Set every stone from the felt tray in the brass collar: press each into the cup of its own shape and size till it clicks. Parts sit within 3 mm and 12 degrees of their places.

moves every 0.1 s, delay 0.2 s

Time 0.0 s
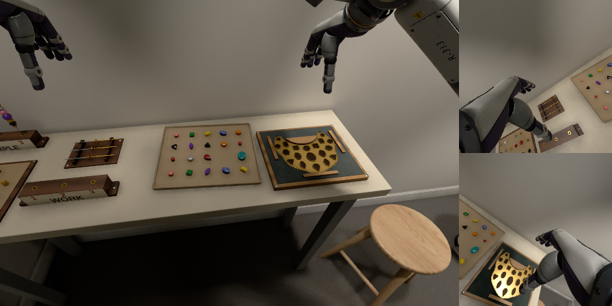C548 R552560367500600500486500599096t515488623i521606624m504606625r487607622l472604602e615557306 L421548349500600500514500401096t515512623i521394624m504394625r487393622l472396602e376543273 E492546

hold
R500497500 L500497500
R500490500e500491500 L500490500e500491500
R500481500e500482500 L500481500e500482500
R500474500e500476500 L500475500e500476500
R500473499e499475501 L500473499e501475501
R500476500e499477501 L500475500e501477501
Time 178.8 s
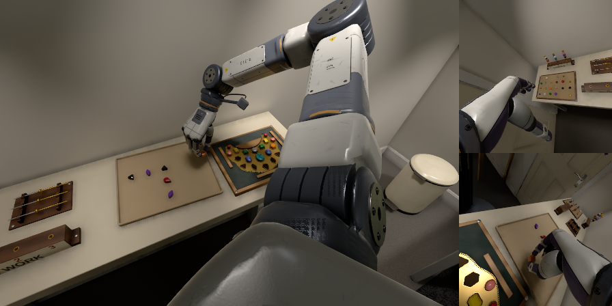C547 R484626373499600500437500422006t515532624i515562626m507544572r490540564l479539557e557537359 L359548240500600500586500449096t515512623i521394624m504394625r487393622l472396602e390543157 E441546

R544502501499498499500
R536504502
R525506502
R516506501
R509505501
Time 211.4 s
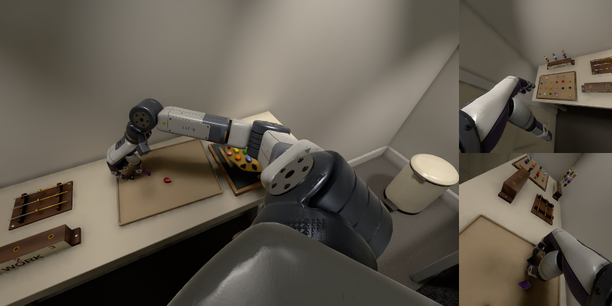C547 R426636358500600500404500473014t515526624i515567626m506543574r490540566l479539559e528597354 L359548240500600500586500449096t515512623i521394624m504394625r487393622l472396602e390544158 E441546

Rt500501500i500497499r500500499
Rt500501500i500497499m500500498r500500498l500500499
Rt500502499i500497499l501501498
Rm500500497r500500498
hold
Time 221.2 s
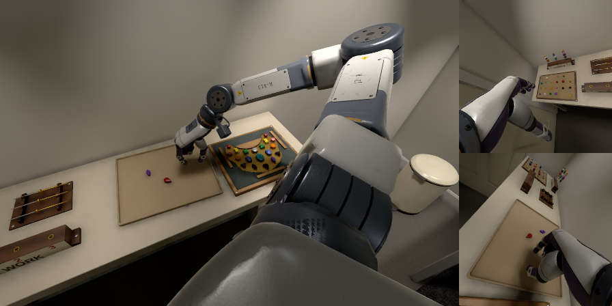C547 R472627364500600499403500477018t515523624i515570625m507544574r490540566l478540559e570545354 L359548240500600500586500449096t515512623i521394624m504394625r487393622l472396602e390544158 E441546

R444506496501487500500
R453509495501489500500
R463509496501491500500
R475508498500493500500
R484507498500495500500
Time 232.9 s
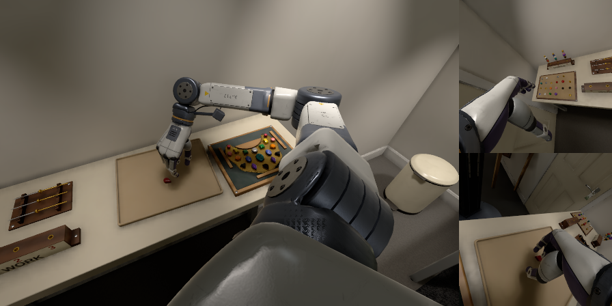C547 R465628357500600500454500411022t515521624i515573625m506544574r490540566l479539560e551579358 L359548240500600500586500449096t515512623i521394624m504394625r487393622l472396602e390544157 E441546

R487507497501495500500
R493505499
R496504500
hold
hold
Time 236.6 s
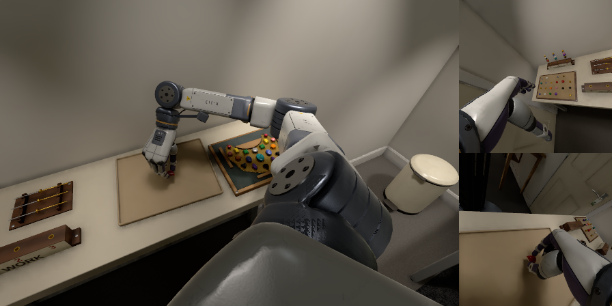C547 R460629356500600500459500409006t515531624i515561625m506544572r490541564l479539557e545583359 L359548240500600500586500449096t515512623i521394624m504394625r487393622l472396602e390544157 E441546

R562498508500517500500
R564499509500518500500e533397481
R568500511500521499500e525409473
R571500513500522500500e523433468
R571500512500521500500e522452467
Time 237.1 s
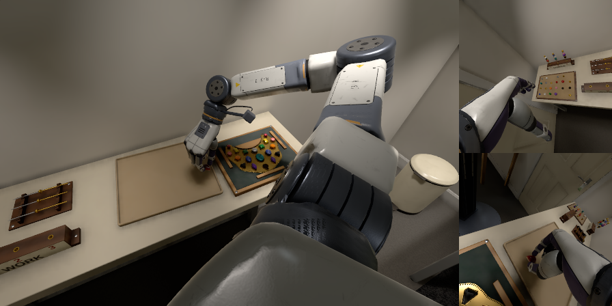C547 R489626359500600500435500424006t515531624i515561625m507544571r490541563l479539557e570544354 L359548240500600500586500449096t515512623i521394624m504394625r487393622l472396602e390544157 E441546

R564500510500518500500e520469471
R553501507500515500500
R542503506499512500500
R532505505499510499500
R521506503500507499500
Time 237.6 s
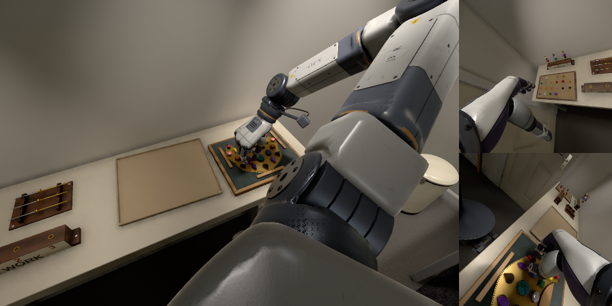C547 R521626365500600500414500450006t515531624i515561625m507544571r490541563l479539557e581522339 L359548240500600500586500449096t515512623i521394624m504394625r487393622l472396602e390544158 E441546

R514506502
R508505501500501500500
R504503501
R501502500
hold
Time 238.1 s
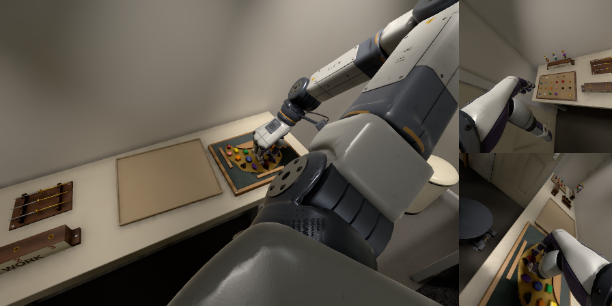C547 R532629367500600500409500459006t515531624i515561625m507544571r490541563l479539557e584521336 L359548240500600500586500449096t515512623i521394624m504394625r487393622l472396602e390544158 E441546

hold
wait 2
R500502500500499500500
R500505500500498500500
R500507500500498500500
R500507500
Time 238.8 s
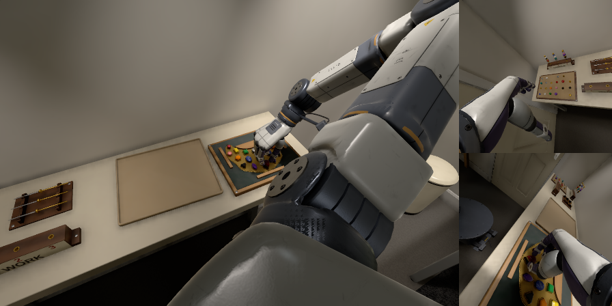C547 R533630367500600500409500458006t515531624i515561625m507544571r490541563l479539557e584521336 L359548240500600500586500449096t515512623i521394624m504394625r487393622l472396602e390544158 E441546

R500507500
R500505500
R500503500
hold
Rt499502500
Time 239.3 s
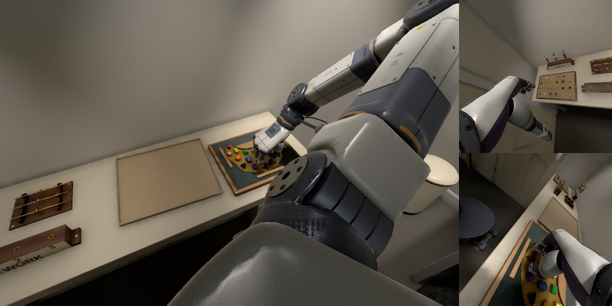C547 R533633366500600500410500457006t515532624i515561625m507544571r490541563l479539557e583523338 L359548240500600500586500449096t515512623i521394624m504394625r487393622l472396602e390544158 E441546

hold
hold
R500500500t500501500i500499500
Rt501500500i500501500
R500499500t501498500i500502500
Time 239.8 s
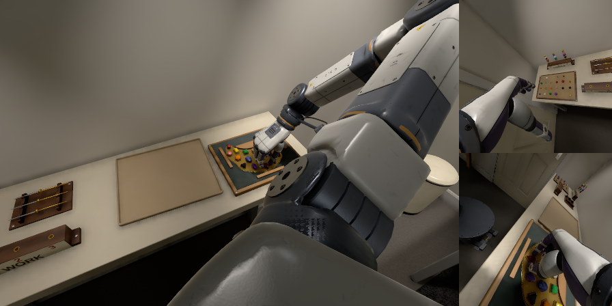C547 R533633367500600500410500457006t515531625i515561625m507544571r490541563l479539557e583523338 L359548240500600500586500449096t515512623i521394624m504394625r487393622l472396602e390544158 E441546

R500498501t501497500i500503500
R500494500t500497500
R500490500t500499500i500502500m500500501r500500501l500500501
R500491499m500500502r500500502
R501495500l500500502
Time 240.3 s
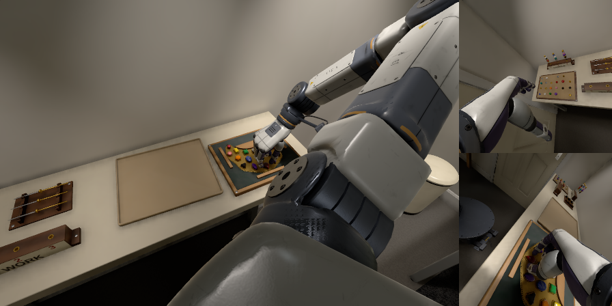C547 R533631366500600500410500457011t515528625i515564626m507544571r490541564l479539557e583523337 L359548240500600500586500449096t515512623i521394624m504394625r487393622l472396602e390544157 E441546

R501498500m500500502
hold
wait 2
Rt500506500i500495500
hold
Rt499506500i500495500
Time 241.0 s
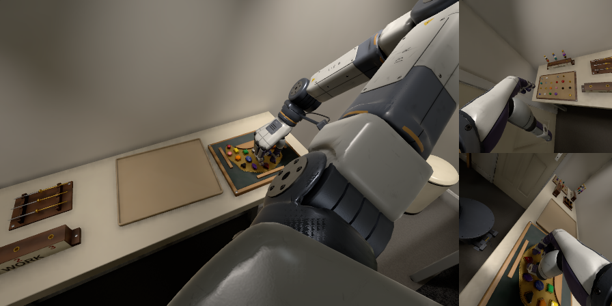C547 R533629366500600500410500457011t515529625i516565625m507544574r490541565l479539559e584521336 L359548240500600500586500449096t515512623i521394624m504394625r487393622l472396602e390544158 E441546

Rt500506500i501495500
Rt500506500i501495500
Rt500506500i500494500
Rt500506500i500495500
Rt500503499
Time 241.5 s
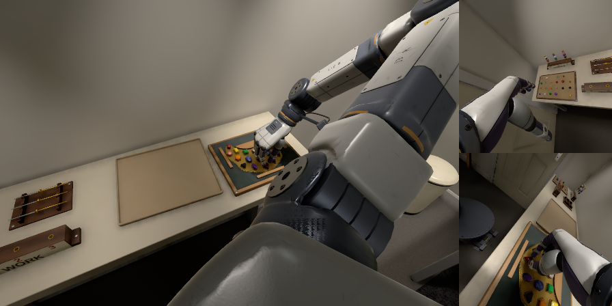C547 R533629366500600500410500457000t515537625i516557626m507544574r490541565l479539559e584521336 L359548240500600500586500449096t515512623i521394624m504394625r487393622l472396602e390544158 E441546

R500503500t500507498i501494498
R500508500t501512496i502489496m500500497r500500497l500500498
R500513500l501500497
R500514500t501505498i501496498m500500497r500500497
R500516500t501508497i501493497m500500497r500500497l501501498
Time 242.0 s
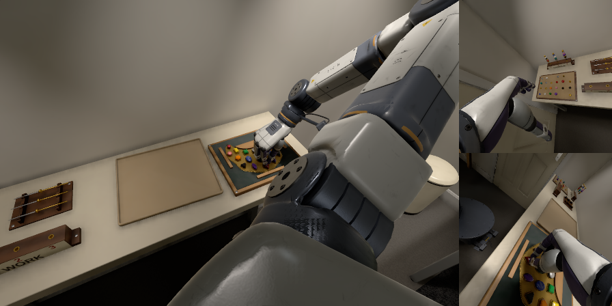C547 R533631366500600500410500457000t515542625i516553626m507544573r490541565l479539559e583522337 L359548240500600500586500449096t515512623i521394624m504394625r487393622l472396602e390544158 E441546

Rm500500497l500501498
Rr500501498
hold
hold
R500505501t501508498i501493498
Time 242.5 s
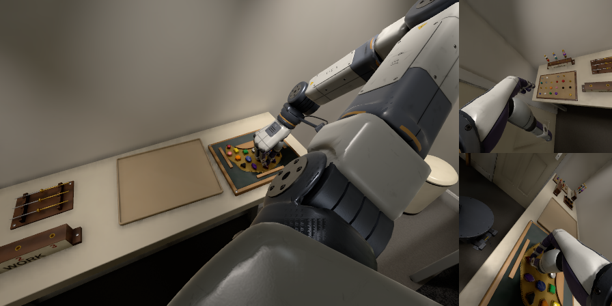C547 R533632368500600501410500457000t515542624i516553625m507544568r490541561l479540555e583523339 L359549241500600500586500449096t515512623i521394624m504394625r487393622l472396602e390544159 E441546

R501495501t501498500i500503500m500500501r500500502l500500501
R502487503t500477502i498522502m500500504l500499502
R505480505500501500500t501469501i499529501m500500506l500498503
R512475510500503500500t500468500i499530500m500499504r500500502l501499503e505489488
R520474517500505500500t500480498i500518498m499500502l500500502e507491487
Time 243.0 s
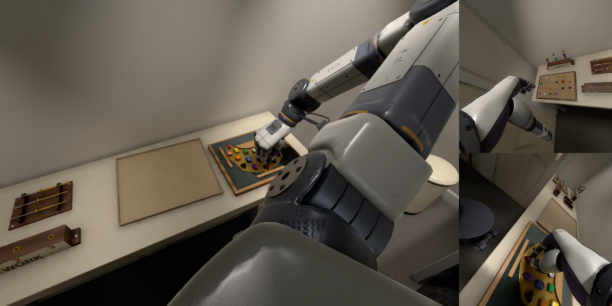C547 R533629366500600500410500457000t515537625i516559626m507544569r490541562l479540556e583520336 L359548240500600500586500449096t515512623i521394624m504394625r487393622l472396602e390544157 E441546

R529477527500507500500r500500502
R536479534500509500500m500500501r500500502l500500501
R539482536500509500500
R540484536500510500500t500499500r500499501
R538487535500509500500r500499501
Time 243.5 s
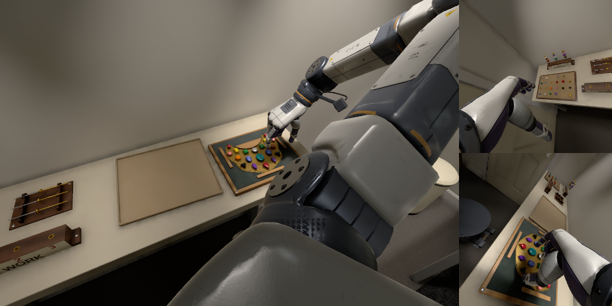C547 R544617377500600500406500466046t515505624i515589625m506544574r490541564l478539559e586517331 L359548240500600500586500449096t515512623i521394624m504394625r487393622l472396602e390544158 E441546

R534490532500508500500
R529493527500507499500
R522496521500506499500
R515498514
R509500508500502500500
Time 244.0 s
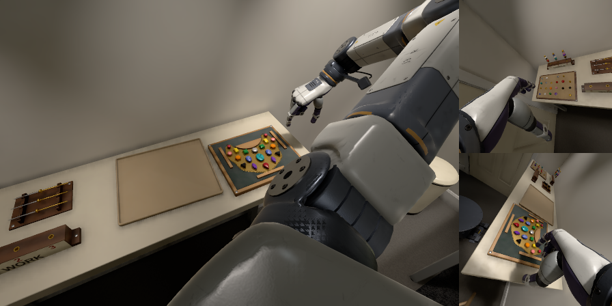C547 R562611393499600500402499480047t515504624i515589625m506543574r490540566l479539559e586521334 L359548240500600500586500449096t515512623i521394624m504394625r487393622l472396602e390544158 E441546

R505500504
hold
hold
hold
hold
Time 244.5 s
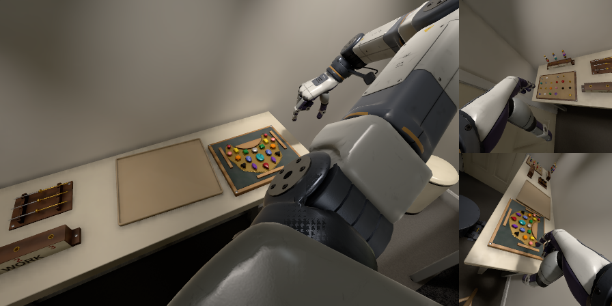C547 R567610398500600499401500484047t515504624i515589625m506543574r490540566l479539559e585523336 L359548240500600500586500449096t515512623i521394624m504394625r487393622l472396602e390544158 E441546

hold
hold
hold
hold
hold
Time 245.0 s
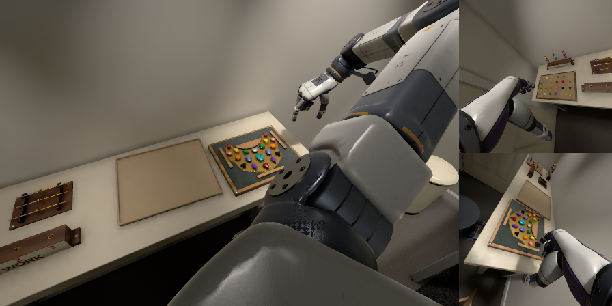C547 R567610398500600500401500484047t515504624i515589625m506543574r490540566l479539559e585523336 L359548240500600500586500449096t515512623i521394624m504394625r487393622l472396602e390544158 E441546

hold
hold
hold
hold
hold
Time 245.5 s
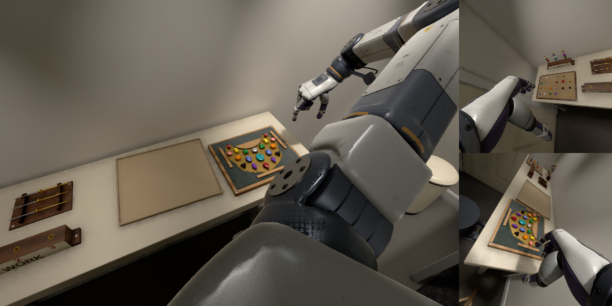C547 R567610398500600500401500484047t515504624i515589625m506543574r490540566l479539559e585523336 L359548240500600500586500449096t515512623i521394624m504394625r487393622l472396602e390544158 E441546

done
